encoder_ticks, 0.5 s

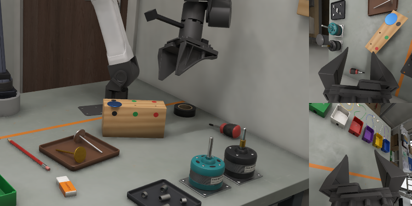R joints -37 -63 160 37 60 105, 284 -316 126, 81 2 -59, 47 -63 62, 75. L joints -49 -21 122 74 56 45, 259 344 162, 47 -32 -82, -88 -13 -45, 66. Camera 1277 -251 514, -82 45 -34, 45 89 9
1627,1326,3869,2464,2731,3244,75,1490,1814,3440,2889,2682,2559,66

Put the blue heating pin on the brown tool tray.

1627,1326,3869,2464,2731,3244,75,1629,1789,3416,2892,2754,2314,57
